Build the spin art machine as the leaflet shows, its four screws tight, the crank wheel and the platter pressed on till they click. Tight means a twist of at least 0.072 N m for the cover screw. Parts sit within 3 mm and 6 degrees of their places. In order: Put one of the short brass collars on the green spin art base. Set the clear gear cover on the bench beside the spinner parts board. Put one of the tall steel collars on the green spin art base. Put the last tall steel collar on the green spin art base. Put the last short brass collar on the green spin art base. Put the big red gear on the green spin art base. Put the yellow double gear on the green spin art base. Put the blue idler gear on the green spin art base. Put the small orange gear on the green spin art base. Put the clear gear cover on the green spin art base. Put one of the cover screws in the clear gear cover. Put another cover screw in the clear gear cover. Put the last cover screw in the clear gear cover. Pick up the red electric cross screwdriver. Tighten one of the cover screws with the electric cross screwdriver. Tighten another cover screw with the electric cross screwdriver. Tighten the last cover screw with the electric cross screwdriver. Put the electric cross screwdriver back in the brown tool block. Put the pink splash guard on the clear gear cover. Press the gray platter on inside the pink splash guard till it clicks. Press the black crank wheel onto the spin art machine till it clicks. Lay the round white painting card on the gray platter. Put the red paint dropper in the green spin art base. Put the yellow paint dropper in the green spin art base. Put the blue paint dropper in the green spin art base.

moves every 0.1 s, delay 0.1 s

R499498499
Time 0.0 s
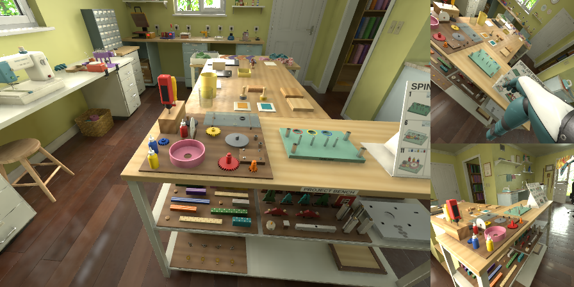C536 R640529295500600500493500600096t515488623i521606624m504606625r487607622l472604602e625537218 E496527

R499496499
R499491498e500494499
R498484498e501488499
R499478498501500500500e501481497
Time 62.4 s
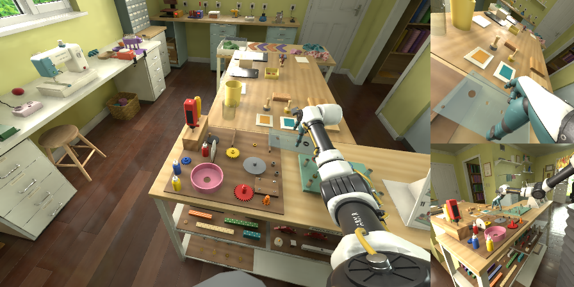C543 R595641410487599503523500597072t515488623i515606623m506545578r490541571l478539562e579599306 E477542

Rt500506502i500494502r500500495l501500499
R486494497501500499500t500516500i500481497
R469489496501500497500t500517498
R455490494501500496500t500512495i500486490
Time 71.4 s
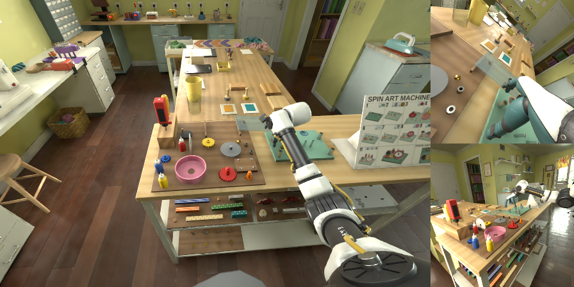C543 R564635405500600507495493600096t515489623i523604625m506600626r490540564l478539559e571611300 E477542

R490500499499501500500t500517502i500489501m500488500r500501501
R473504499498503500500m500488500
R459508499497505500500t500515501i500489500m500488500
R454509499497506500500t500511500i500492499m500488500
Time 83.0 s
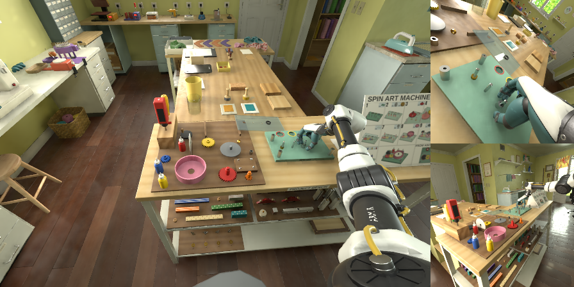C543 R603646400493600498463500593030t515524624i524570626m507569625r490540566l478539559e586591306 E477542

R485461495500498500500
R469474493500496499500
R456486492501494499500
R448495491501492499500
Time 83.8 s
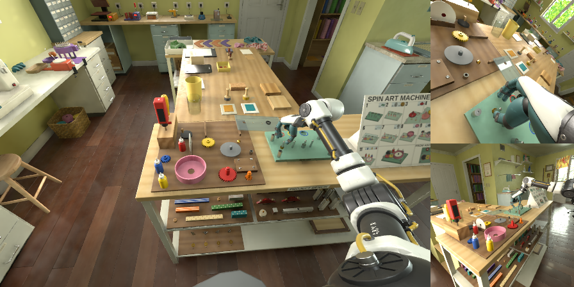C543 R572633397497600499449499586030t515524624i524570626m507569625r490540566l478539559e589598298 E477542

R445499492500493498500
R446500492501493498500
R452505492501493499500
R461510493501494499500
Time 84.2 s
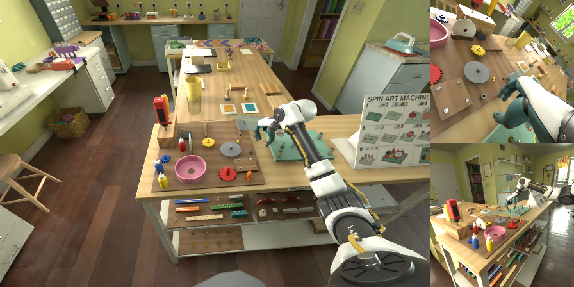C543 R550634394499600500441500581030t515524624i524570626m507569625r490540566l478539559e578607300 E477542

R477515496
R492516498500499500500
R500511499
hold
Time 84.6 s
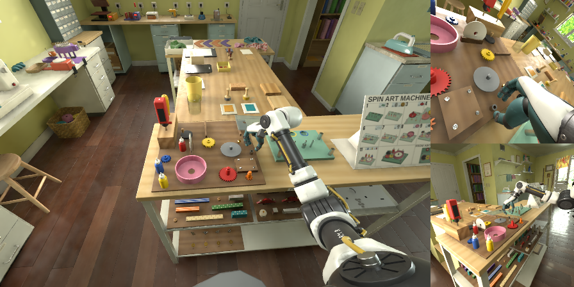C543 R543640393500600500437500578030t515524624i524570626m507569625r490540566l478539559e570613299 E477542

hold
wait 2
R499498498
R499500498
R500508499
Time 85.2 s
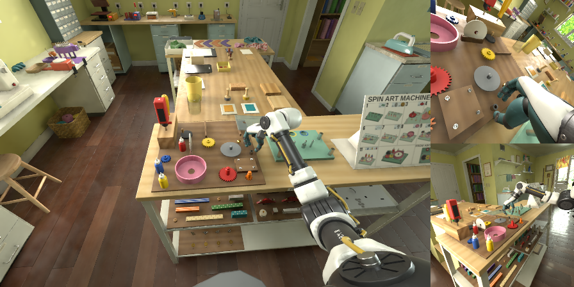C543 R543641393500600500437500578030t515524624i524570626m507569625r490540566l478539559e569613299 E477542

R500516499
R500517499
R500512499
R500506499
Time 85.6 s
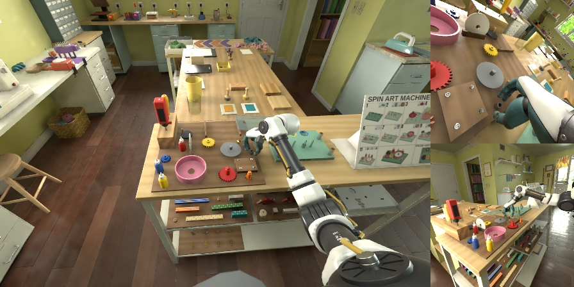C543 R543647393500600500437500578030t515524624i524570626m507569625r490540566l478539559e568615298 E477542

hold
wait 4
R500498500
hold
hold
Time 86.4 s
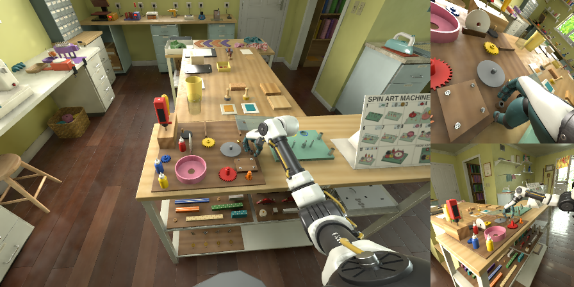C543 R543649393500600500437500578030t515524624i524570626m507569625r490540566l478539559e568615298 E477542

hold
Rt500504500i500494500m500495500
hold
Rt500504500i500494500m500495500
Rt500504500i500494500m500495500
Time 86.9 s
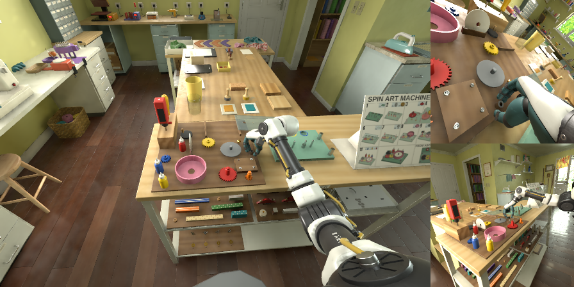C543 R543649393500600500437500578022t515527624i524564626m507565625r490540566l478539559e568615298 E477542

Ri500494500m500495500
Rt500503501i500494500m500494500
Rt500504501i500494500m500494500
Rt500505500i500494500m500494500
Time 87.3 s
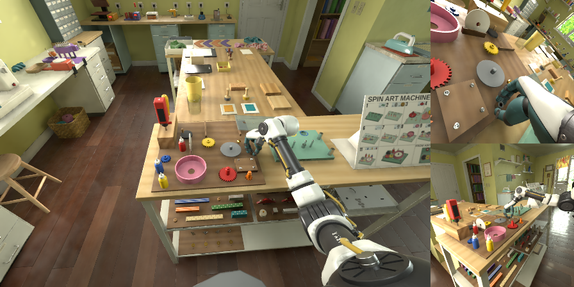C543 R543649393500600500437500578012t515531625i524558626m507558626r490540566l478539559e568615298 E477542

Rt500502499i500498499m500494499
Rt500507498i499496498m499498498r500500499
Rt501512497i498495498m499498498r500500498l501500498
Rt501514496i498494498m499497498r500500497
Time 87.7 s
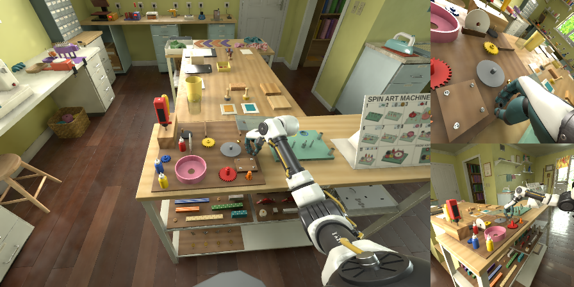C543 R543649393500600500437500578008t515532625i524555626m506555625r490540566l478539559e568615298 E477542

Rr500500497l501500497
Rm500495498r500500497
R499495499t500510497i498492497r500500497l501500498
R499491499r500500497l500500498
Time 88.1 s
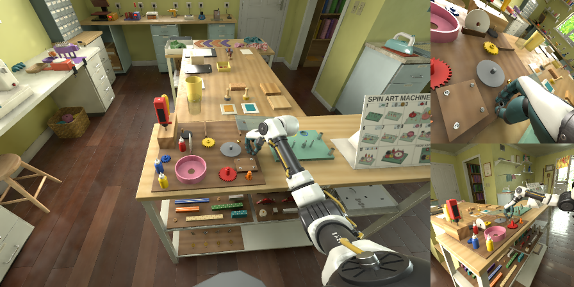C543 R543649393500600500437500578006t515534624i524556626m506556625r490540562l479539556e568615298 E477542

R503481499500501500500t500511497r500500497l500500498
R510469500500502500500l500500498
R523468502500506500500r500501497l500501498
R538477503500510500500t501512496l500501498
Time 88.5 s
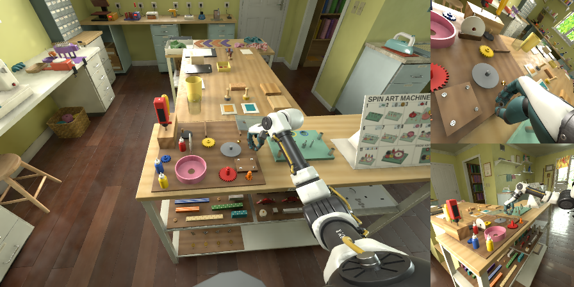C543 R546640394500600500439500579007t515534625i524555626m506555625r490540559l479540553e571613299 E477542

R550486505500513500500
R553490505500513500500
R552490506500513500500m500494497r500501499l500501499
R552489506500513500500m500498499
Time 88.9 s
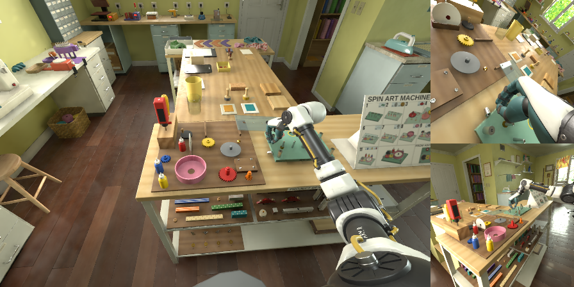C543 R566635396500600500454500589000t515541622i523551624m506551624r490541557l478541552e583605298 E477542

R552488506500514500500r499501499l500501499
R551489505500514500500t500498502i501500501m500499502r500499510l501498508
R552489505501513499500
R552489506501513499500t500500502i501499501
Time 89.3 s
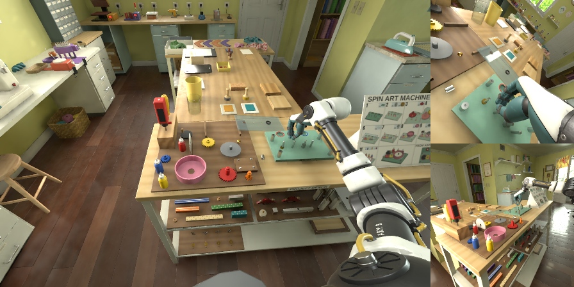C543 R588631399499600500472500596000t515540623i523551625m506551625r490540562l479540555e592597297 E477542

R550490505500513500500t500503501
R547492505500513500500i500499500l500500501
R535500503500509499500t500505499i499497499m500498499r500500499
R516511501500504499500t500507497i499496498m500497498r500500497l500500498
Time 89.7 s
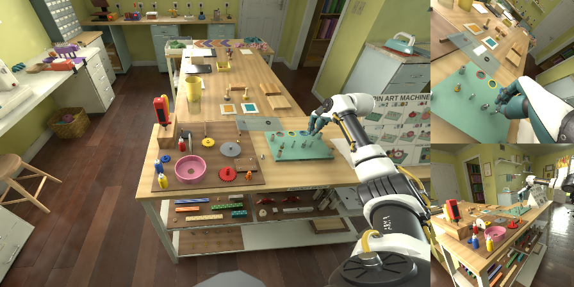C543 R608628401499600500490500600000t515541625i524551626m506551626r490540566l479539559e594590299 E477542

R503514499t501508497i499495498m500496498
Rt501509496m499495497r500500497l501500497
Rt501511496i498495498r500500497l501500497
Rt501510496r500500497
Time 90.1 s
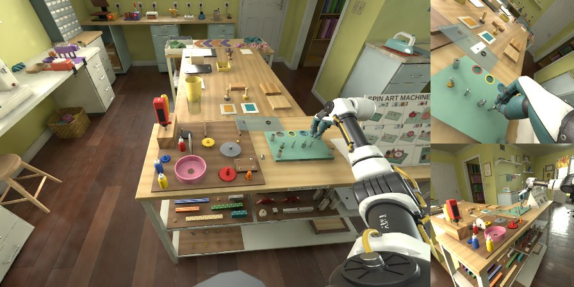C543 R611633402500600500492500600000t515543624i524550625m506550625r490540563l479539557e593591300 E477542

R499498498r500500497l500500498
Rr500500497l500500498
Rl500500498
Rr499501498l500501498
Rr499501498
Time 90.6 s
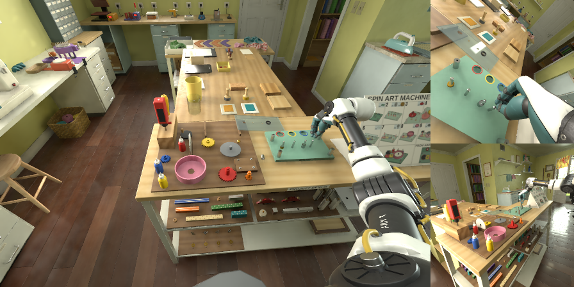C543 R611633402500600500492500600000t515543624i524550625m506550625r490540558l479540553e593591300 E477542

Rm500497498
Rt500503499i500504501m500496498l500500499
Rt500485503i500523504m499488483r500500501l501500500
Rt499466503i496541502m499487465r500499504l500500502
Rt498456501i493545498m500495457l501499505
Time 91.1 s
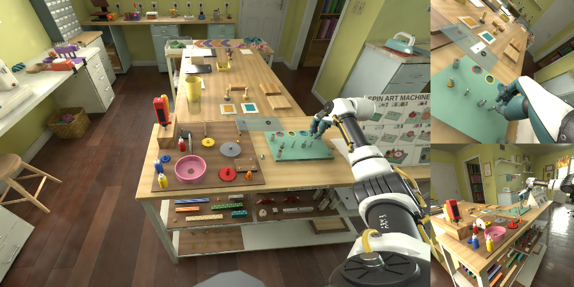C543 R611633402500600500492500600003t516535626i524565628m505542614r490541558l479540552e593591300 E477542

Rt501465498i496529496m501506469r500500506l500499504
Rt501478497i495516496r500500505
Rt501487497r500501503l500500502
Rt500493498r500500502
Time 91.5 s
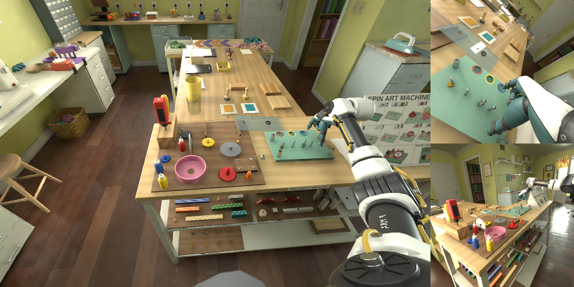C543 R611633402500600500492500600065t515493624i517604625m506543575r490540564l479539557e593591300 E477542

Rl500500502
R498498498501499499500t500509501i500491502l500500502
R489498495504494497500t500516501i500483501
R480498492506488495500t500515501i500485501
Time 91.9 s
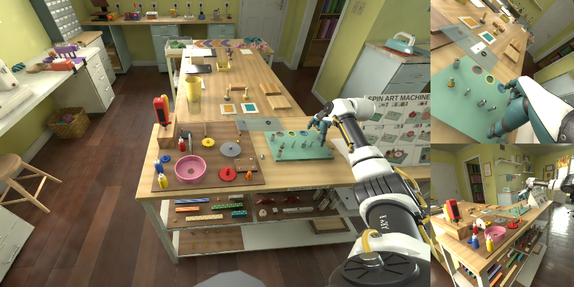C543 R610633401501600501490499600063t515494624i516599625m506544575r490540566l478539559e593591300 E477542

R476498490507484493500t500512500i500489500
R475498490508483493500t500512500i500488500
R474499491508483494500t500513500i500488500
R474499491507483494500t500511500i500488500
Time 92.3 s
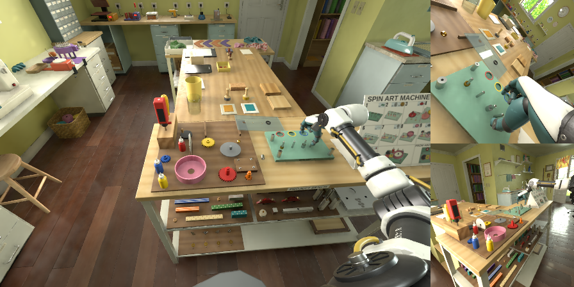C543 R601633399509599512468491594036t515511625i516581626m506544575r490540566l478539559e600591291 E477542

R475499491507483493500t500509500i500488500
R475499491508484493500t500509500i500495500
R476499491508484494500t500508500i500494500
R475500491508483494500t500502499i500495499m500500499
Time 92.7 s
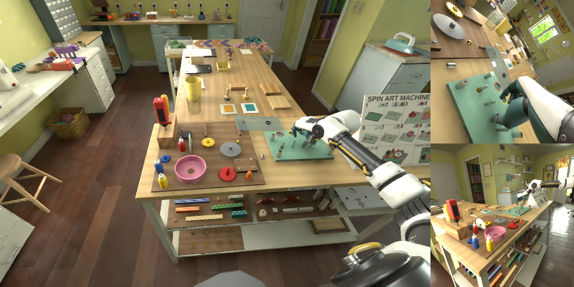C543 R591633396515595526446486583018t515523625i516570626m506544574r490540566l478539559e606588285 E477542

R475500491507483493500t499503500i499497500m501500500
R476499491507484493500t500503499i500497499
R476499491507483493500t500502500i499500500
R476500491507483494500
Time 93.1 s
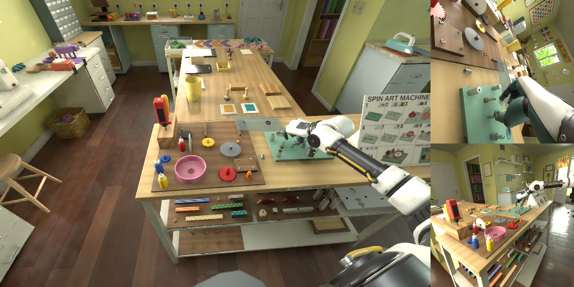C543 R581633394517590540426485565012t515528624i515565625m507544574r490540566l478539559e609585282 E477542

R476500492508484494500
R476499492508484493500
R476499491508483493500
R475500491507483493500
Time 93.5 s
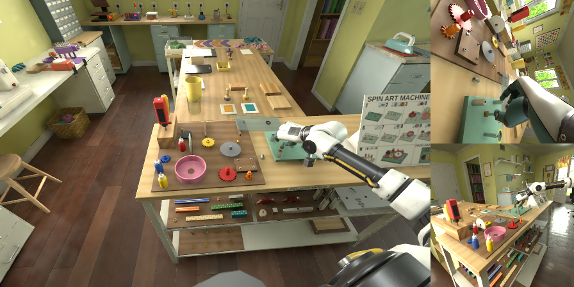C543 R571633391514583553411487544012t515528624i515566625m507544574r490540566l478539559e610585280 E477542

R476500491507483493500
R476500492507483493500
R479500493507483493500
R482503494507484494500
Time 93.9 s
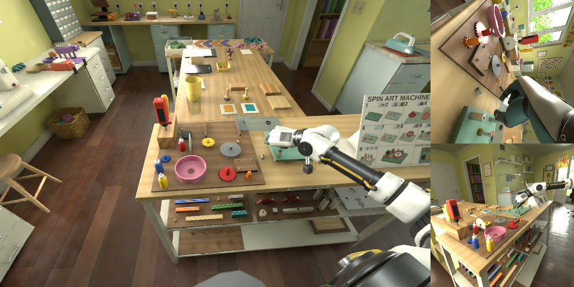C543 R562634389508576564402493520012t515528624i515566625m507544574r490540566l478539559e609587280 E477542

R484514494506488496500
R485525495504493497500
R490528497
R496524498500499499500
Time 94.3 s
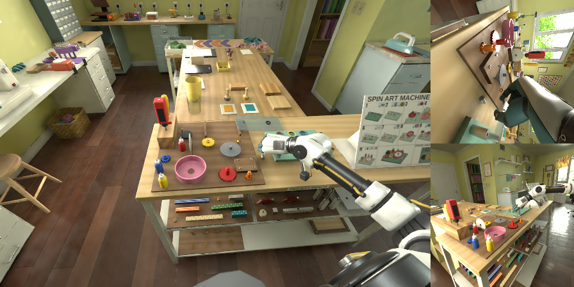C543 R555641387502571571400498505012t515528624i515566625m507544574r490540566l478539559e605595279 E477542

R499513499
hold
R499499499
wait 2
R499503499500499500500
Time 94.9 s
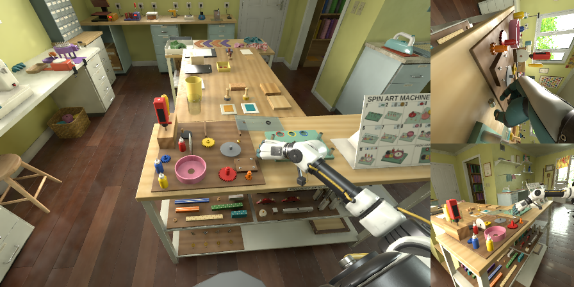C543 R555646387502571570400499504012t515528624i515566625m507544574r490540566l478539559e601602278 E477542

R500508499
R500509499
R499507499
R499505499
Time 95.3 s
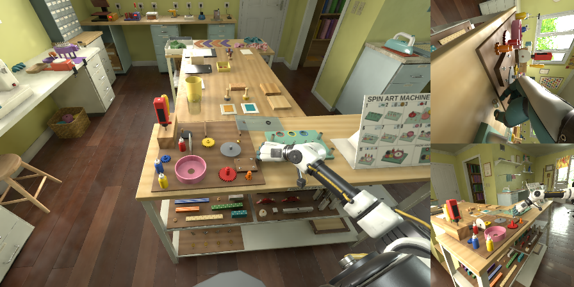C543 R556649387501571570400499504012t515528624i515566625m507544574r490540566l478539559e600604278 E477542

R499504500
R499502500
hold
Ri500501500
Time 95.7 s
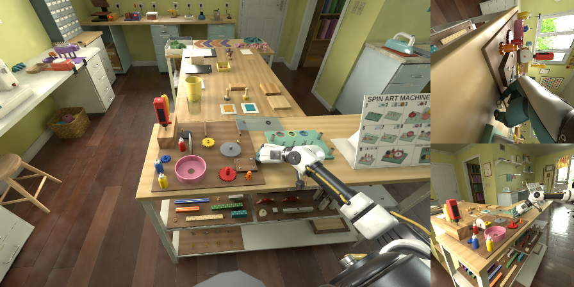C543 R555652387501571570400498504012t515528624i515566625m507544574r490540566l478539559e598605277 E477542

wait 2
Rt500504500i500496500m499500500
hold
Rt500504500
Rt501504500i501496500
Rt501504500i501496500
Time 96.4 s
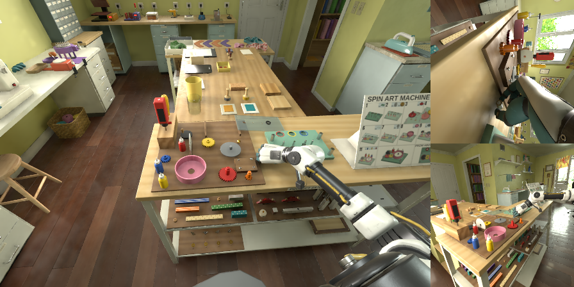C543 R555652387502571570400499504007t514531624i515562625m506544574r490540566l478539559e598605277 E477542

Rt501504500i501496500
Rt501500500i500498500
Rt500504499i500495499m500500499
Rt501508497i501491497m500500497r500500497l501500498
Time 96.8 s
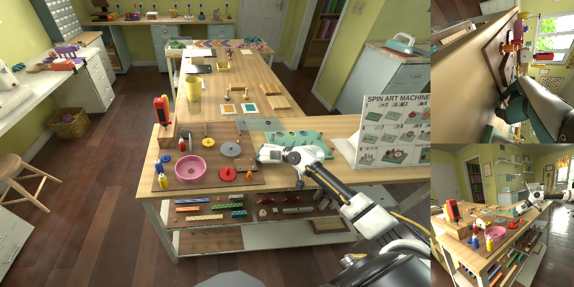C543 R555652387501571570400498504004t515533625i516561626m506544574r490540566l478539559e598605277 E477542

Rt501510497i501491497
Rt501505498i501495498m500500497r500500497l501500497
Rt501504499i501496499m500500497r500500497
Rm500500497l500500498
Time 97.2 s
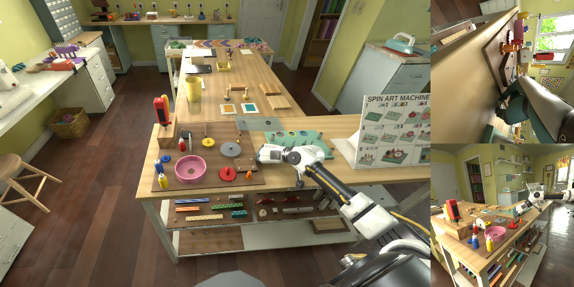C543 R555652387501571570400499504003t515534624i516560625m506544570r490540562l479539556e598605277 E477542

Rm500500497r500501498l500500498
R499500500m500500497l500501498
Rr500501499
Rt500505499r500501499
Rt500506498i500495498r500501499
Rt501508498i501493498m500500499r500501498l500501499
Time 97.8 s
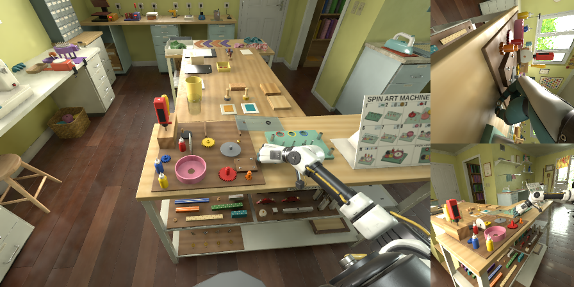C543 R555652387501571571400498504003t515533624i516559625m506544567r490541560l479540554e598606278 E477542

R499499499t501509497i501492497m500501498l500501498
R499497499t501510497i501491497m500500497r499501498
R499494500t501510497i502490496m500500497r499501498l500500498
R499490500t501506498i501493498m500500498
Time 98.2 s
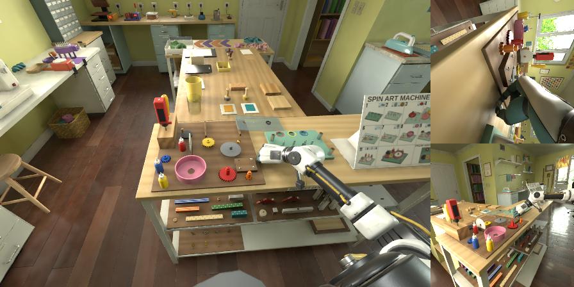C543 R556651387501571570400498504003t515534624i516559625m506545564r490542557l478541552e598605277 E477542

R499487499t501504499i501497499m500500501
R499487499m500500502r500500501l501500501
R498488499m500500503r500499502l501499502
R499492499t500504499
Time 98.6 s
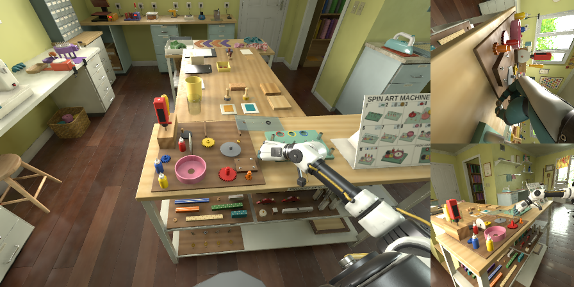C543 R555647387501571570400499504003t515534624i516560625m506544565r490543557l478541552e600603278 E477542

R499496499
hold
hold
R499498500
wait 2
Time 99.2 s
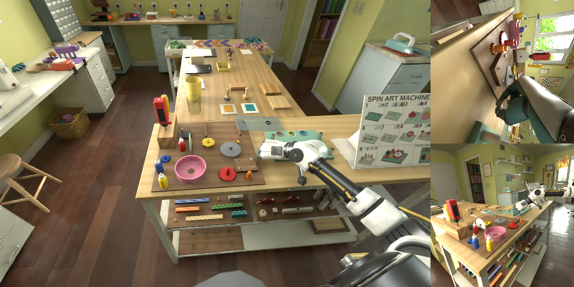C543 R555646387501571570400499504003t515534624i516560625m506545566r490542559l479540553e601601278 E477542

hold
R502477501
R505459504499501501500
R507463506497505505500t501504499i500495499r500500501l500500501
R507481506494509509500
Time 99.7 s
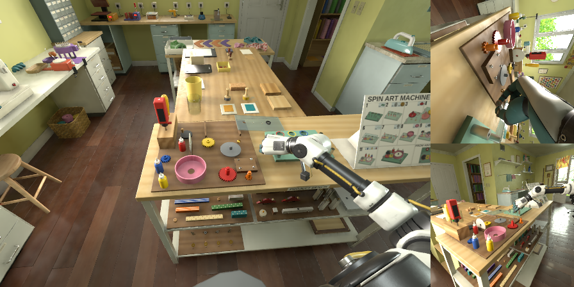C543 R557638388502571570400498504003t515534624i516560625m506545566r490542559l479540553e605594280 E477542

R509493508493511511500
R511495510493512512500
R512496510493513512500
R513496510492513512500
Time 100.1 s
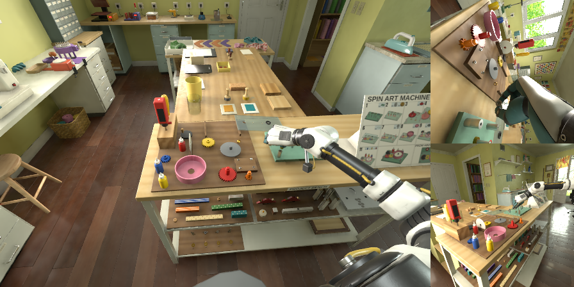C543 R561633391500578563403484520003t515534624i516560625m506545566r490542560l478540554e607589282 E477542

R513496511492513512500
R513496511493512512500
R513496511493512512500
R514496511493513512500
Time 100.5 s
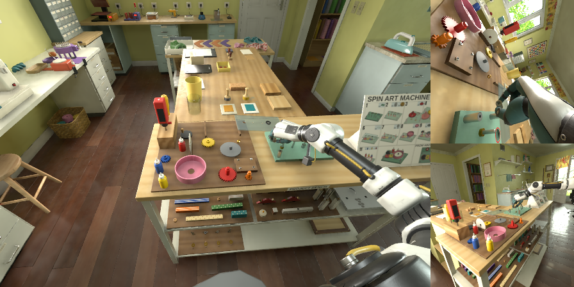C543 R567633395496584554413471539003t515534624i516560625m506545566r490542560l478540554e606590283 E477542

R514496511493513512500
R514496510493512512500
R514496509492512512500
R514496509492513512500
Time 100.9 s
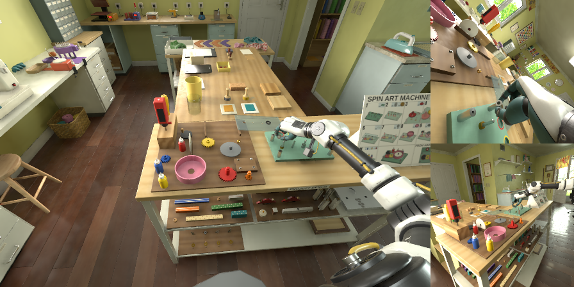C543 R573632400490588546428462557003t515534624i516560625m506545566r490542560l478540554e604591286 E477542

R514497508493513512500
R515497506493512511500
R516496505493512511500
R516496504492513512500
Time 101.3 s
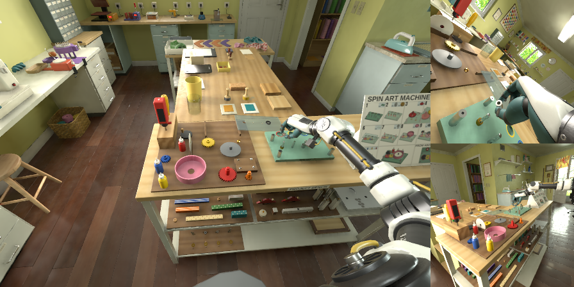C543 R579632403482590539446458573003t515534624i516560625m506545566r490542560l478540554e602591288 E477542

R516496503492513512500
R517496501493513512500
R517496500493513512500
R517497499493512512500
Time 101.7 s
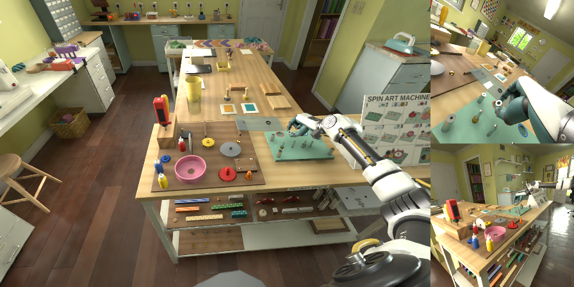C543 R586631405472590533469459586003t515534624i516560625m506545566r490542560l478540554e603590289 E477542

R517497498492512512500
R517496497492512512500t500504499
R518497496492513512500
R518497496493513511500
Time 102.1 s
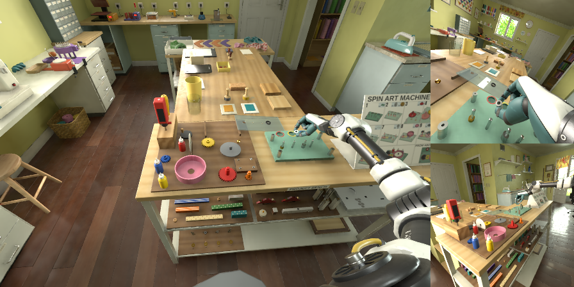C543 R593630404461588529492465593003t515534624i516560625m506545566r490542560l478540554e604587288 E477542

R518497496493512511500
R517497496492512512500
R517497496492512512500
R518497495492513512500
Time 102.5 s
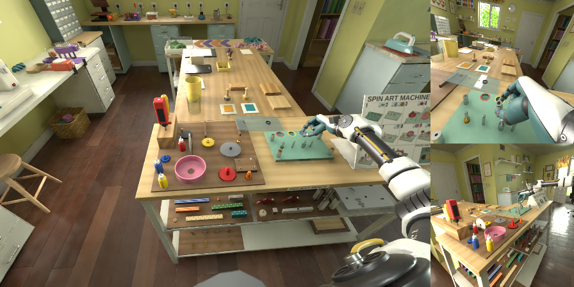C543 R600630403451583527514476596003t515534624i516560625m506545566r490542560l478540554e606585288 E477542

R517497495493513512500
R517497495493512512500
R516498496493512511500
R514501496493511510500
